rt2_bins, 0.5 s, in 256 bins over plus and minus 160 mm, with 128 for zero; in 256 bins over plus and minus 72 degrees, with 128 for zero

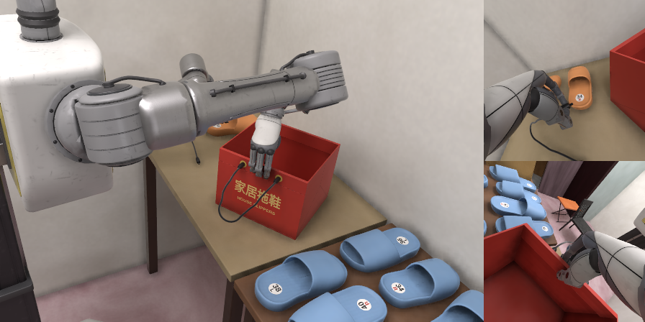R 548 -67 962, -1 1 -100, -78 -62 0, 4, tips 17 40 134, 25 62 135, 6 59 134, -11 55 131. L 641 281 921, 5 -16 -99, -95 -32 0, 0, tips 18 -39 122, 20 -62 123, 7 -49 68, -11 -46 60. Base. Camera -97 -794 1619, 51 66 -55, 82 -56 9

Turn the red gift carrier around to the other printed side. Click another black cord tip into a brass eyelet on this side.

0 172 94 128 128 128 187 255 128 128 128 128 128 128 128 128 128 128 128 128 138 95 150 128 129 121 254 128 128 128 128 128 128 128 128 128 128 128 128 128 128 128
